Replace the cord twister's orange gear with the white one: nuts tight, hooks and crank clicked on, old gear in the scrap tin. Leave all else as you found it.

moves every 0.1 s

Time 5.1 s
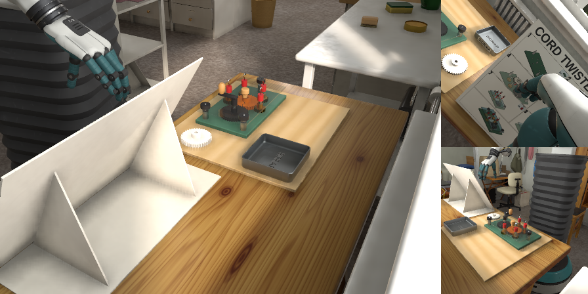C534 R441589430500600500596500474096t515488623i521606624m504606625r487607622l472604602e340520424

R501499501
hold
Ri501500500r500489501l500498501
Ri502500500m501500500r500458494l502476507
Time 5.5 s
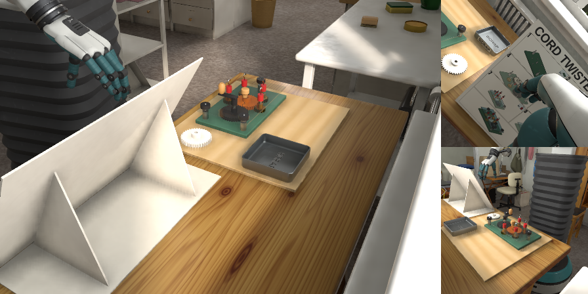C534 R441589430500600500596500473096t515488623i522605624m504606625r487599622l472602603e341518422

Ri502500500m502500500r502437467l506446496
Rm502500500r503451448l507440468
Rl505463455
Rl501490465
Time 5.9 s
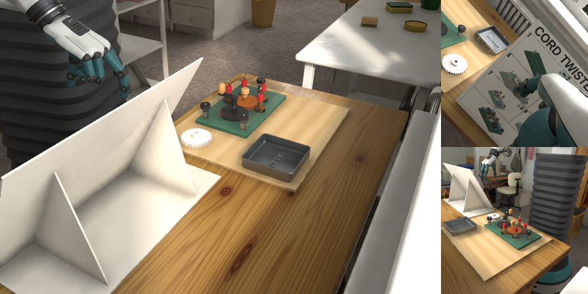C534 R441589430500600500596500473096t515488623i523606624m506606625r490540572l479538570e341518422

Rl500500486
Rr500500495l500501495
Rl501501497 B501503502
Rl501500498 B504512508
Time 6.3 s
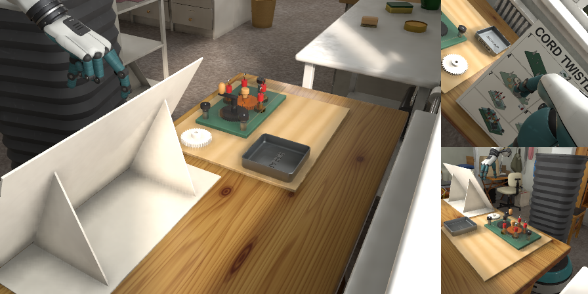C534 R442589430500600500597500474096t515488623i523606624m506606625r490540567l479539560e341518423

Rl500500499 B508524516
R505499505 B512536524
B515546530
B518556536
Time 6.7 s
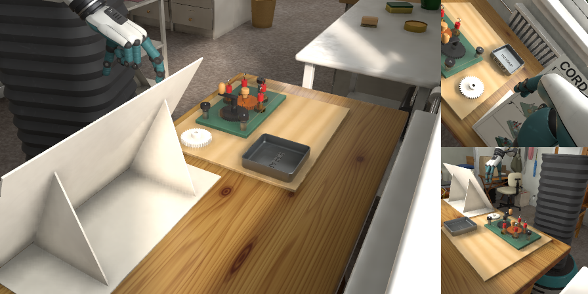C534 R458588449500600500598500481096t515488623i523606624m506606625r490540566l479539560e355521434

B519561539
B520564542
B520564542
B520563541
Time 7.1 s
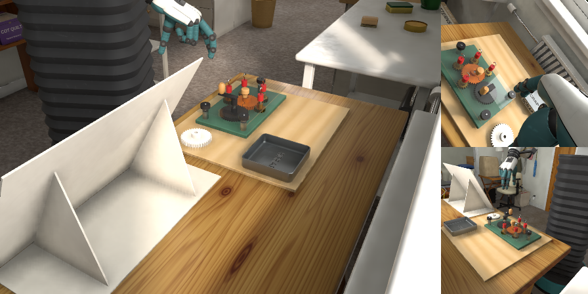C534 R484589483500600500600500493096t515488623i523606624m506606625r490540566l479539560e382521454

B518557538
B516551534
B513541527
B510530520
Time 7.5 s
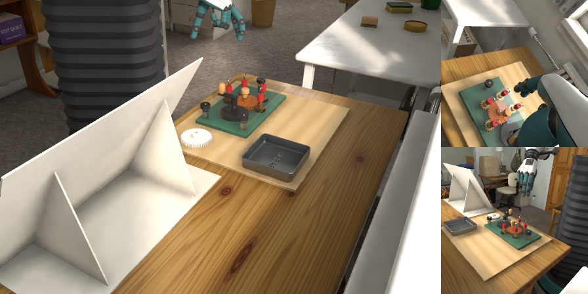C534 R500589510500600500600500502096t515488623i523606624m506606625r490540566l479539560e402521473

B506518512
hold
hold
hold
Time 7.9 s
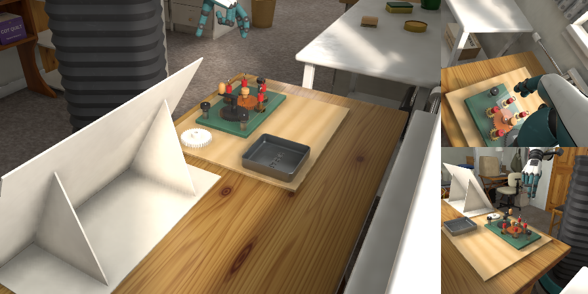C534 R501589513500600500600500503096t515488623i523606624m506606625r490540566l479539560e406520478

hold
hold
hold
hold
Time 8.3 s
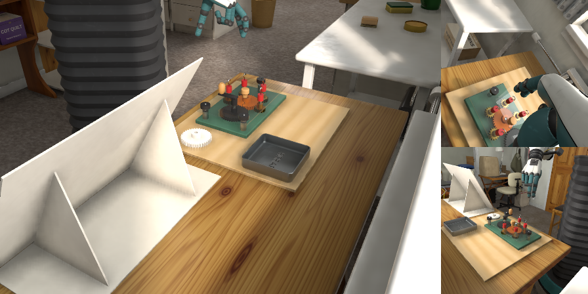C534 R501589514500600500600500503096t515488623i523606624m506606625r490540566l479539560e406521478

hold
hold
hold
hold
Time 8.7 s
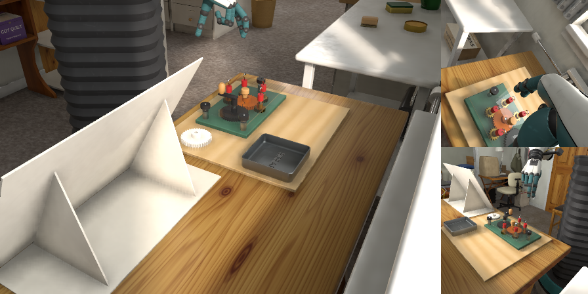C534 R501589513500600500600500503096t515488623i523606624m506606625r490540566l479539560e406521478

R501503502e501503500
R501509502e501507499
R501515502e503510497
R502513502e505506496
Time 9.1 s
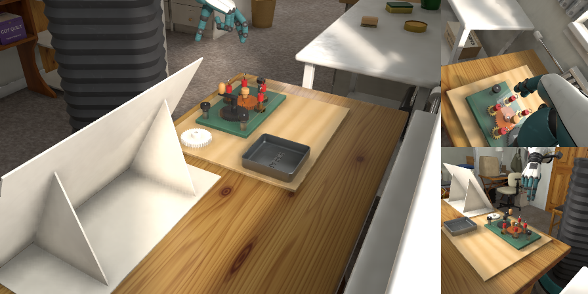C534 R501593513500600500600500503096t515488623i523606624m506606625r490540566l479539560e406523478

R502506502e506500496
Re503496498
R501498502e501497499
hold
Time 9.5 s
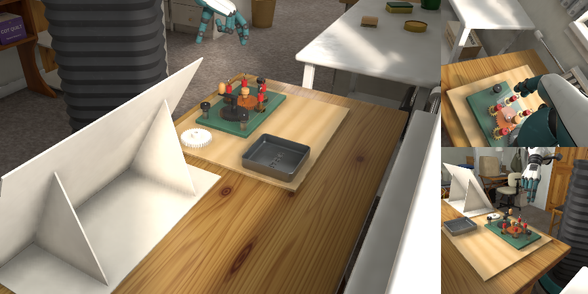C534 R501594513500600500600500503096t515488623i523606624m506606625r490540566l479539560e408523477

hold
hold
Rt500511501i500485501m500488500
hold
R501499502t500514501i501488500m500488500e504491497
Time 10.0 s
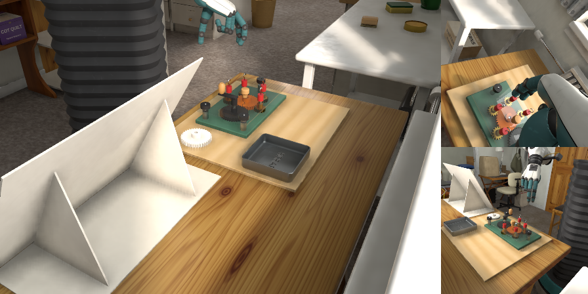C534 R501594513500600500600500503083t515497624i523593626m506597625r490540566l479539560e408523477

Rt500512500i501489500m500488500e505491497
Rt500512500i500488500m500488500
Rt500511500i500488500m500488500
Rt500511500i500488500m500488500
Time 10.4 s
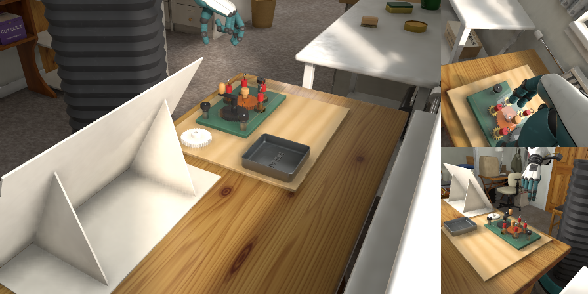C534 R501594514500600500600500503055t515511624i524579625m506582625r490540566l479539560e409521476

Rt500510500i500493500m500488500
Rt500510500i500494500m500495500
Rt500504500i500496500m500495500
Rt500503500
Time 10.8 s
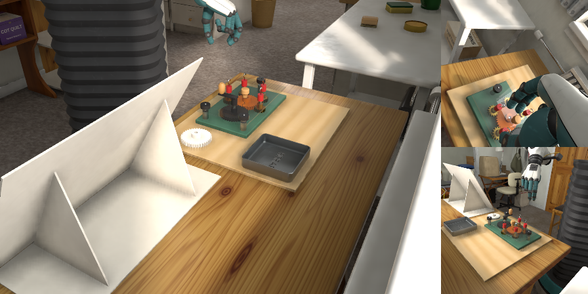C534 R501594514500600500600500503034t515522625i524570626m506572625r490540566l479539560e409521476

Rt500504499i500497499m500497499
Rt501519495i499491498m500491497r500501498l500500498
Rt500505499i499498499m500497499r500500499l501500500
Rt500496501i500503501m500502501r500500501
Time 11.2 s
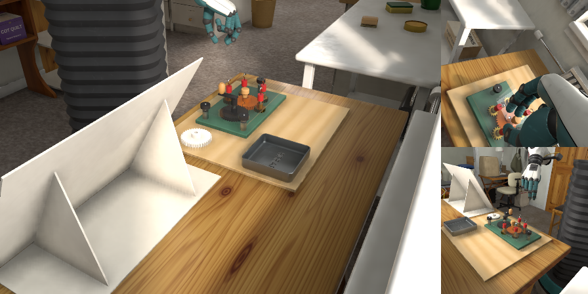C534 R501594514500600500600500503015t516534622i523563624m506565624r490540565l479539559e409521476

Rm500504502r500500501l500500501
hold
hold
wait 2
R501500500
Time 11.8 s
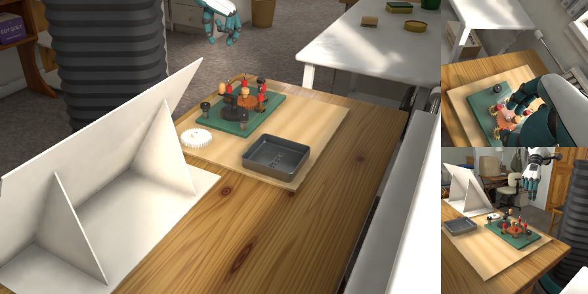C534 R501594514500600500600500503029t515525624i524568626m506569625r490540566l478539560e409521476

R501501498499499501500e500500500
R501503495498498502500e501501500
R501504492497497503500e501501500
R501507489497496504500e503500500
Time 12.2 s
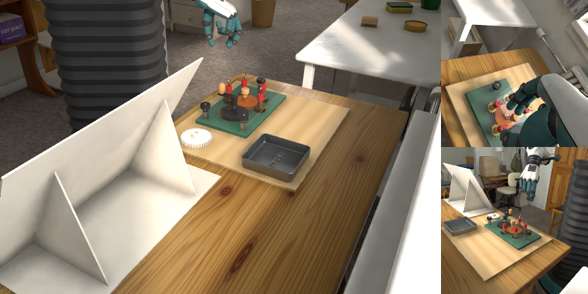C534 R501595511498600498600502505029t515525624i524568626m506569625r490540566l478539560e409521476

R501508487496495505500e502501500
R500509484496494506500e504501500
R500509482496492507500e505500500
R500509481497491507500e506499500
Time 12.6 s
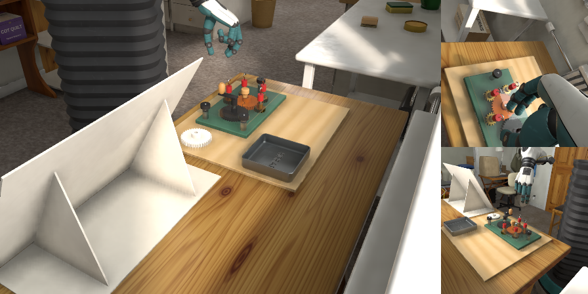C534 R501599504490599492598511514029t515525624i524568626m506569625r490540566l478539560e411522476

R500509481497490507500
R499508481498489507500
R499507482499488506500
R500505482500488505500
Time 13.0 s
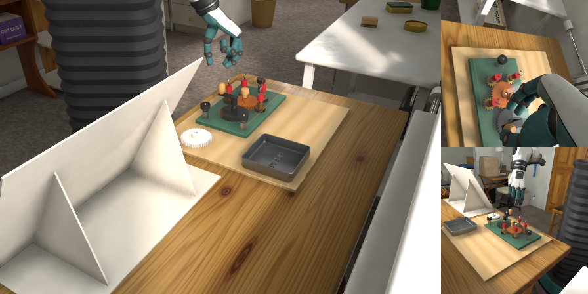C534 R500603496483598488594520528029t515525624i524568626m506569625r490540566l478539560e413522476

R500504484501487505500
R501502486502486503500
R502501489504486502500
R503499491505487500500
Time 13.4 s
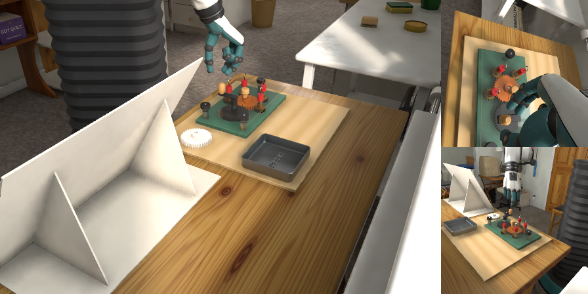C534 R500604490480597487586524546029t515525624i524568626m506569625r490540566l478539560e416522476

R504497494505487498500
R505495495505487497500
R507494496505488496500
R507493498506489495500
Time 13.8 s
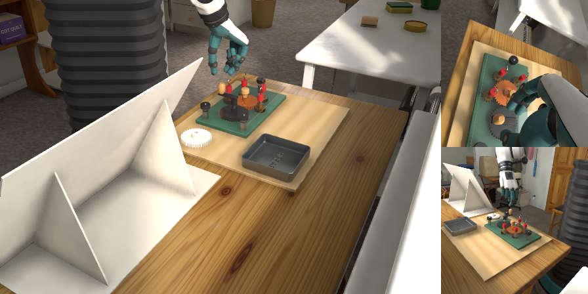C534 R502603487486599491577517562029t515525624i524568626m506569625r490540566l478539560e418522476

R507493499505490494500
R507492500505491494500
R507493501504493494500
R506493501503494494500
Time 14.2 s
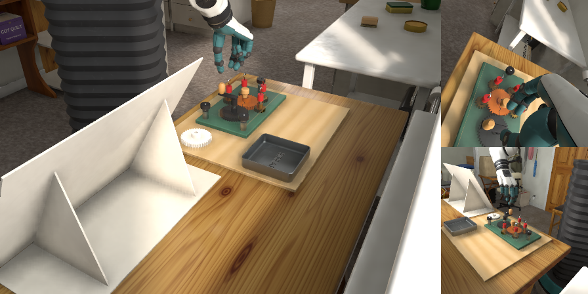C534 R506601487495600497570506572029t515525624i524568626m506569625r490540566l478539560e420522476

R505494501502495495500
R504494500502497497500
R502496501
R500498501501499499500
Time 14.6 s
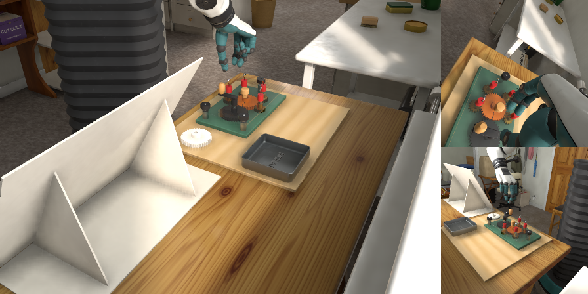C534 R508599487500600500566500575029t515525624i524568626m506569625r490540566l478539560e420521476

hold
R500498501500500500500
hold
hold
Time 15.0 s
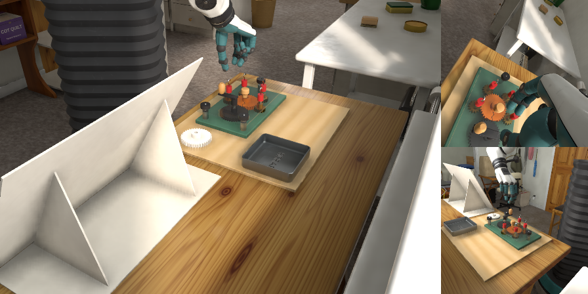C534 R508599487500600500566500575029t515525624i524568626m506569625r490540566l478539560e420521476

R499506502
R499513502
R499515502
R500510502499500500500
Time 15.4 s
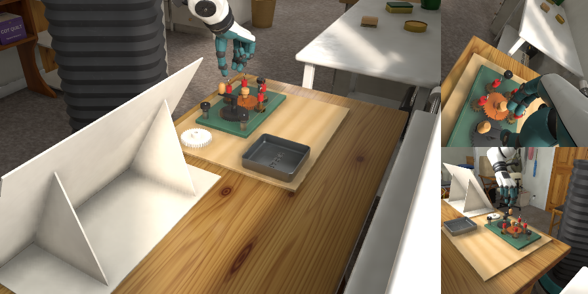C534 R508604487500600501566500575029t515525624i524568626m506569625r490540566l478539560e420528478

R500505501
hold
hold
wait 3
R500497502
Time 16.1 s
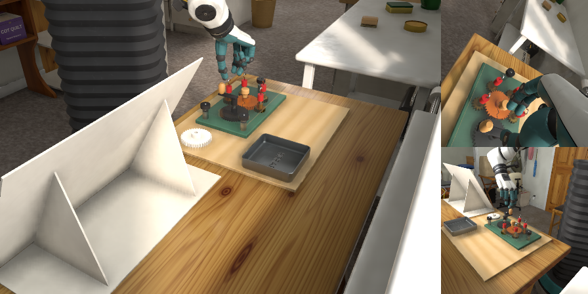C534 R508605487500600500566500575029t515525624i524568626m506569625r490540566l478539560e420530479

R500496502
hold
hold
hold
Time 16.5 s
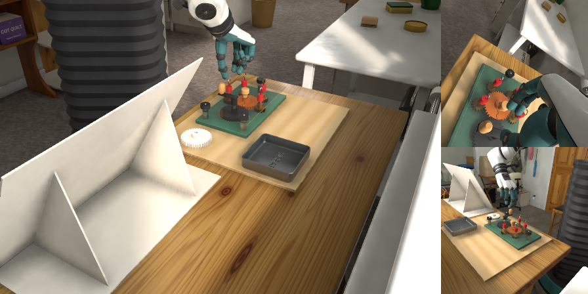C534 R508605488500600500566500575029t515525624i524568626m506569625r490540566l478539560e419530479

R501505495500498500500
R503510490500497500500
R504512490500496500500
R503509493500497500500
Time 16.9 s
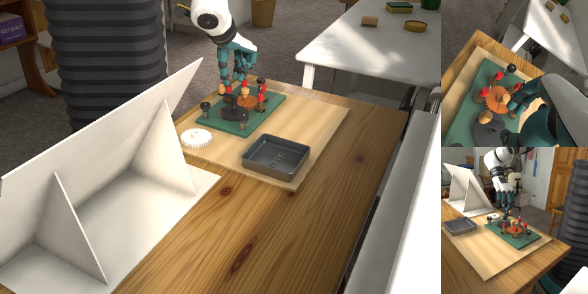C534 R509609484500600500563500578029t515525624i524568626m506569625r490540566l478539560e422536482

R501505496500498500500
hold
hold
hold
R500507502
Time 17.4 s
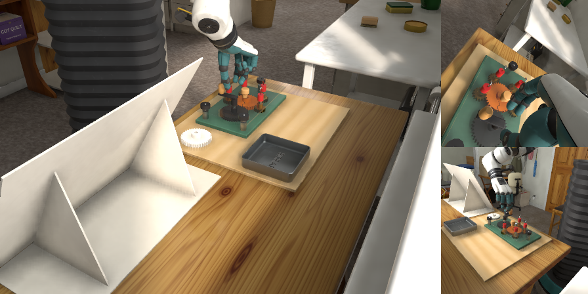C534 R509610483500600500562500579029t515525624i524568626m506569625r490540566l478539560e423538483

R500516502
R500521502
R500519501
R500516501499500500500
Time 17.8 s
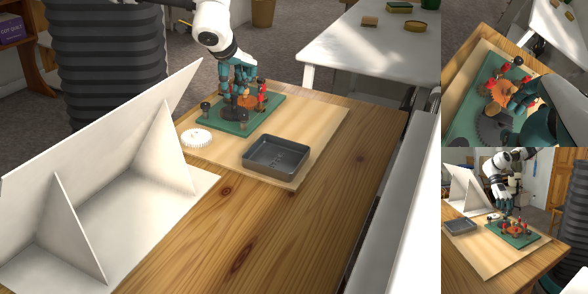C534 R509618483500600500562500579029t515525624i524568626m506569625r490540566l478539560e425545488

R500511501
R499506501
hold
hold
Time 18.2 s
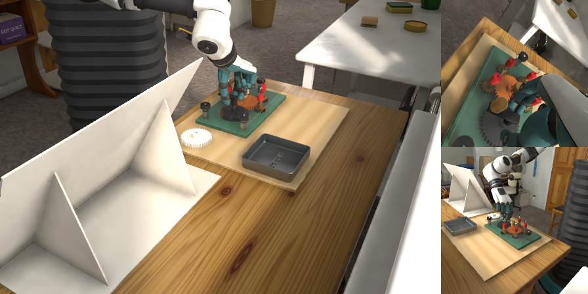C534 R509621483500600500562500579029t515525624i524568626m506569625r490540566l478539560e426547490

hold
Rt500512500i500489500m500489500
Rt500505499i500497499m500497499
Rt500503500i500495500m500496500
R500498501t500503500i500495500m500501500
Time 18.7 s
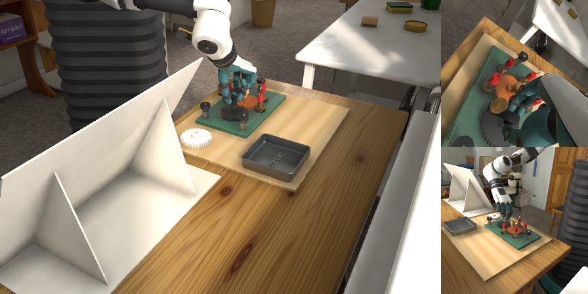C534 R509621483500600500562500579018t515531624i524563625m506564625r490540566l478539560e426547490

Rt500502501i500496500
Rt500504500
Rt500502499i499496499m500497499
Rt501510497i499493498m500494498r500500498l500500498
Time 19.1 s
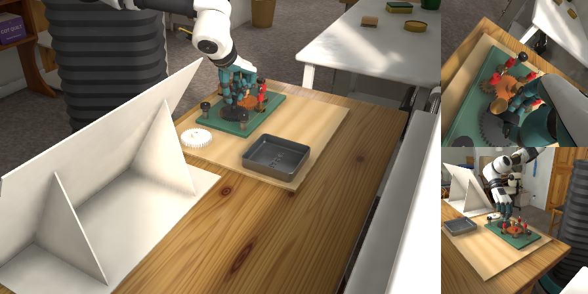C534 R509621483500600500562500579013t515534624i524560626m506563626r490540566l478539560e426548490

Rt502516494i498489496m500491496r500500497l501500497
Rt502519493i498489496m500491496
R500494501m499491496r500500497l501501497
R500488501r500500497
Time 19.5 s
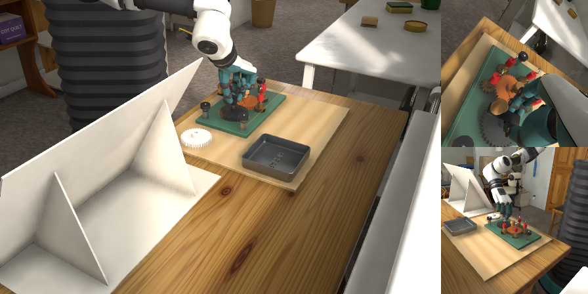C534 R509621483500600500562500579008t515536623i523557625m506561624r490540563l479539556e426547490

R500482500499502499500r500500497l500500498
R498481498497507499500m500492497r500500497l500500498
R497485494495511498500
R496491486494515497500r500501497l500501498
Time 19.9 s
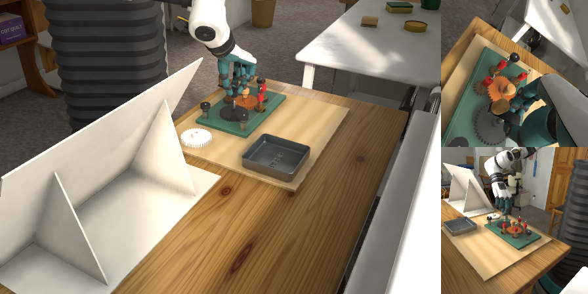C534 R509615482501600496568502573007t515536623i523557625m506560624r491540559l479540554e421540484

R496496480493516497500
R496498477493517497500
R496499477492517496500r499501499l500501499
R496499478492518496500
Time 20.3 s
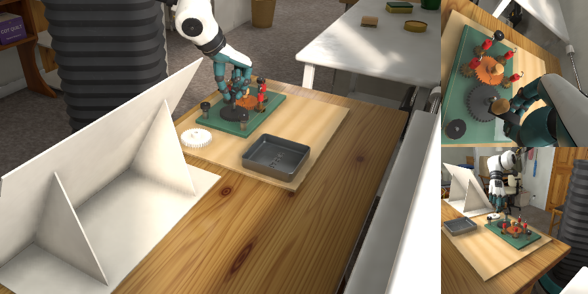C534 R507614472504599486583505555007t515536623i523557625m506560625r490541557l478541552e415533480

R496499478492518496500
R496498478493517496500r500501499
R496498477492517497500
R496498477492517497500
